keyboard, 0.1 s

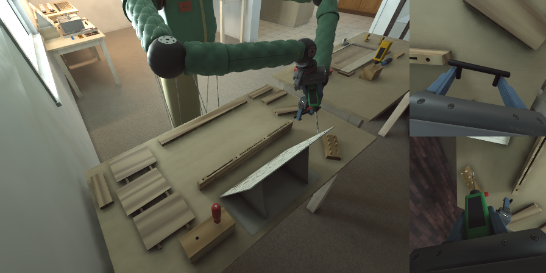R 431 505 747, 44 90 -5, -78 41 47, 42. L 492 711 869, 0 100 0, 89 0 46, 86. Base. Camera 782, -5 69 72, 100 7 0

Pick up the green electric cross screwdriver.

R> a21 f4 w7 k3 q2 l1 x10 L> a5 r4 s4 e2 x10
